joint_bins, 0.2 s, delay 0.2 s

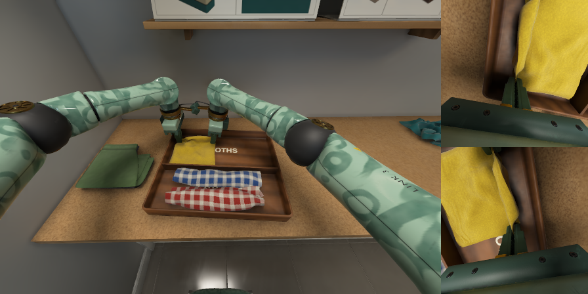R joints 93 -7 -78 37 109 -99 -14, 641 31 849, 4 15 -99, 100 -5 3, 3. L joints 102 22 -99 62 121 -95 -24, 645 172 850, 4 0 -100, -100 4 -4, 3. Torso joints 231. Base. Head 0 46. Camera 194 0 1266, 70 0 -72, 0 -100 0

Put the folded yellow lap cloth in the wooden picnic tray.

128 129 128 129 128 128 129 33 128 128 128 129 128 128 128 32 128 128 128 128 128 128
